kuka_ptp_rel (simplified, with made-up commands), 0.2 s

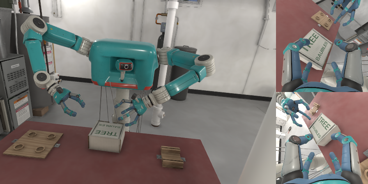R joints 107 58 -137 102 -146 -33 49, 469 -158 163, 9 81 -58, -5 -58 -81, 66, tips 0 -39 123, 39 0 123, 0 40 123, -40 0 124. L joints 83 55 -98 103 -28 17 -88, 466 54 152, 10 -83 -55, -19 -56 81, 87, tips 0 49 124, 49 0 123, 0 -51 123, -49 0 123. Torso joints 460. Base. Camera 1201 130 564, -93 -1 -36, -5 99 9

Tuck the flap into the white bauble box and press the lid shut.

R: PTP_REL {A1 0.01, A2 -0.05, A3 0.01, A4 -0.03, A5 0.01, A6 0.01, A7 0.03}
R: GRIP(65.6)
L: PTP_REL {A1 -1.84, A2 3.91, A3 2.04, A4 -4.00, A5 2.75, A6 10.87, A7 0.73}
L: GRIP(85.6)
